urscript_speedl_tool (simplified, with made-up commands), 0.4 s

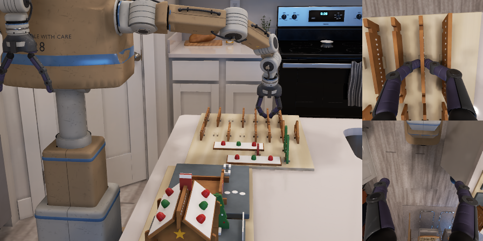R -440 314 1311, 0 100 0, 99 0 -13, 126, tips 0 -74 146, 0 74 147. L 329 565 1819, 4 95 31, 99 0 -14, 2, tips 0 10 145, 0 -9 146. Base. Camera 604, -1 30 95, 100 2 0

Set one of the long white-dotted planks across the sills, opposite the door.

right: speedl(in_tool([0.000, 0.000, 0.000, 0.00, 0.00, 0.00]), a=5)
right: rq_move(0)
right: set_thumb([0.000, 0.000, 0.000])
right: set_index([0.000, 0.000, 0.000])
left: speedl(in_tool([0.016, -0.001, -0.049, 0.00, 0.00, 0.00]), a=5)
left: rq_move(255)
left: set_thumb([0.000, 0.000, 0.000])
left: set_index([0.000, 0.000, 0.000])
set_base([0.000, 0.000, 0.000])
